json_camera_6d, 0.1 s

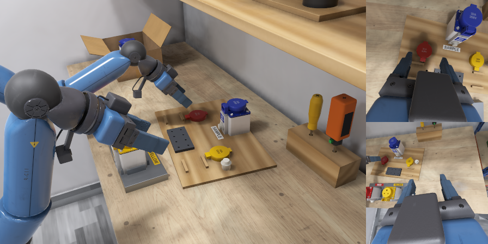R -61 27 624, 70 29 66, 52 43 -74, 65. L 1 -82 1084, 65 53 53, 26 50 -82, 74. Base. Camera 614, -7 -84 -54
{"right": {"position": [-0.061, 0.027, 0.624], "rotation": [0.499, -0.853, -0.150, 0.516, 0.432, -0.740], "gripper": 0.065}, "left": {"position": [0.001, -0.082, 1.084], "rotation": [0.709, -0.680, -0.189, 0.263, 0.502, -0.824], "gripper": 0.074}, "base": [0.000, 0.000, 0.000]}

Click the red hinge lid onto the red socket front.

{"right": {"position": [-0.061, 0.027, 0.624], "rotation": [0.499, -0.853, -0.150, 0.516, 0.432, -0.739], "gripper": 0.065}, "left": {"position": [0.039, -0.082, 1.101], "rotation": [0.726, -0.661, -0.189, 0.249, 0.509, -0.824], "gripper": 0.074}, "base": [0.000, 0.000, 0.000]}
